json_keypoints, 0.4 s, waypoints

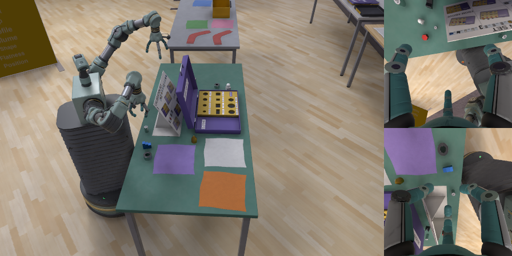R 315 -317 290, 0 0 -100, -63 77 0, 57, tips 0 -40 147, 30 17 147, -30 17 147. L 525 177 411, 0 0 -100, 0 -100 0, 142, tips 0 82 147, 71 -41 147, -71 -41 147. Base. Camera 280 -1727 1354, 18 73 -66, 96 -27 -4
{"right": {"points": [315.2, -317.1, 409.6, 339.6, -346.7, 289.6, 291.1, -287.3, 289.6], "thumb": [0.0, -40.2, 146.9], "index": [30.0, 17.1, 146.9], "middle": [-29.9, 17.2, 146.9]}, "left": {"points": [525.7, 177.1, 531.3, 525.4, 96.2, 411.2, 525.4, 258.3, 411.4], "thumb": [0.0, 82.0, 146.6], "index": [71.1, -41.0, 146.5], "middle": [-71.1, -41.0, 146.5]}, "base": [0.0, 0.0, 0.000]}

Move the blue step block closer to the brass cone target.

{"right": {"points": [319.9, -318.3, 341.3, 342.7, -334.3, 221.1, 296.4, -301.1, 221.4], "thumb": [0.0, -27.8, 144.4], "index": [18.4, 10.6, 143.2], "middle": [-18.2, 10.6, 143.2]}, "left": {"points": [525.4, 177.2, 531.3, 525.3, 96.2, 411.3, 525.3, 258.3, 411.4]}}
